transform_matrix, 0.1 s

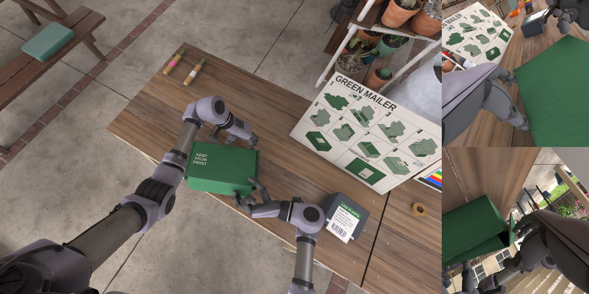R 356 -20 110, 54 84 6, -68 48 -55, 60, tips 15 11 124, 24 88 125, 5 84 125, -11 40 66, -27 37 59. L 516 39 70, -13 -2 -99, -25 97 1, 89, tips 14 5 125, 25 -98 126, 5 -99 126, -11 -40 66, -27 -38 59. Base. Camera 213 17 811, 34 11 -93, 31 -95 0
right matrix: 0.486 -0.684 0.543 0.356 -0.260 0.481 0.838 -0.020 -0.834 -0.548 0.056 0.110; gripper: 0.060; thumb: 0.015 0.011 0.124; index: 0.024 0.088 0.125; middle: 0.005 0.084 0.125; ring: -0.011 0.040 0.066; little: -0.027 0.037 0.059
left matrix: -0.960 -0.245 -0.134 0.516 -0.244 0.969 -0.023 0.039 0.136 0.010 -0.991 0.070; gripper: 0.089; thumb: 0.014 0.005 0.125; index: 0.025 -0.098 0.126; middle: 0.005 -0.099 0.126; ring: -0.011 -0.040 0.066; little: -0.027 -0.038 0.059
base: 0.000 0.000 0.000

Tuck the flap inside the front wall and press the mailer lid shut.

right matrix: 0.452 -0.704 0.548 0.368 -0.252 0.488 0.835 -0.017 -0.856 -0.516 0.043 0.130; gripper: 0.045; thumb: 0.015 0.017 0.124; index: 0.024 0.082 0.125; middle: 0.005 0.080 0.125; ring: -0.011 0.040 0.065; little: -0.027 0.037 0.058
left matrix: -0.961 -0.243 -0.136 0.515 -0.242 0.970 -0.022 0.039 0.138 0.011 -0.990 0.069; thumb: 0.015 0.005 0.125; middle: 0.005 -0.098 0.126
